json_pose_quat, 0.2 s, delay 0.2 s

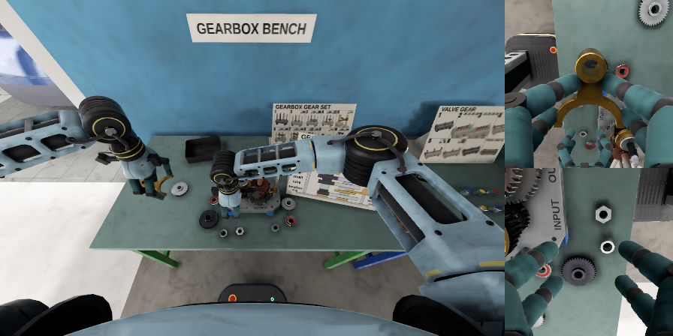R 387 69 184, 0 0 -100, -100 0 0, 51, tips 19 -34 131, 19 34 131, -19 33 131, -19 -34 131. L 392 272 320, 0 0 -100, 100 0 0, 15, tips 19 17 129, 19 -14 128, -19 -37 131, -19 38 131. Base. Head 0 52. Camera 130 2 729, 62 0 -78, 0 -100 0
{"right": {"position": [0.387, 0.069, 0.184], "rotation": [0.003, -0.708, 0.707, -0.001], "gripper": 0.051, "thumb": [0.019, -0.034, 0.131], "index": [0.019, 0.034, 0.131], "middle": [-0.019, 0.033, 0.131], "ring": [-0.019, -0.034, 0.131]}, "left": {"position": [0.392, 0.272, 0.320], "rotation": [0.002, 0.707, 0.708, 0.001], "gripper": 0.015, "thumb": [0.019, 0.017, 0.129], "index": [0.019, -0.014, 0.128], "middle": [-0.019, -0.037, 0.131], "ring": [-0.019, 0.038, 0.131]}, "base": [0.000, 0.000, 0.000], "head": [0.001, 0.899]}

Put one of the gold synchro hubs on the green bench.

{"right": {"position": [0.464, 0.045, 0.258], "rotation": [-0.002, -0.708, 0.706, 0.000], "gripper": 0.052, "middle": [-0.019, 0.034, 0.131]}, "left": {"rotation": [0.002, 0.707, 0.708, 0.002], "gripper": 0.000, "thumb": [0.019, 0.014, 0.127], "index": [0.019, -0.009, 0.126], "middle": [-0.019, -0.015, 0.127], "ring": [-0.019, 0.016, 0.127]}}
